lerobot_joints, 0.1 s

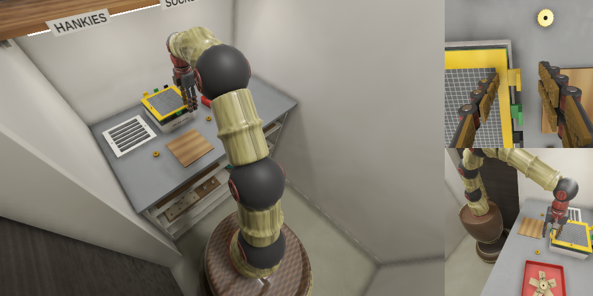R joints 17 23 19 69 0 69 -107, 677 -194 922, 1 0 -100, -100 -1 -1, 53. Torso joints 29. Base. Camera 34 141 1513, 45 -39 -80, -65 -76 0
{"j1.pos": 16.8, "j2.pos": 22.6, "j3.pos": 18.6, "j4.pos": 69.1, "j5.pos": 0.0, "j6.pos": 68.7, "j7.pos": -107.2, "grip.pos": 40, "t1.pos": 29.4, "forward.pos": 0.0, "left.pos": 0.0, "turn_left.pos": 0.0}

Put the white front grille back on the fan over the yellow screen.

{"j1.pos": 16.8, "j2.pos": 22.6, "j3.pos": 18.6, "j4.pos": 69.1, "j5.pos": 0.1, "j6.pos": 68.7, "j7.pos": -107.3, "grip.pos": 54, "t1.pos": 29.4, "forward.pos": -0.1, "left.pos": 0.0, "turn_left.pos": 0.0}
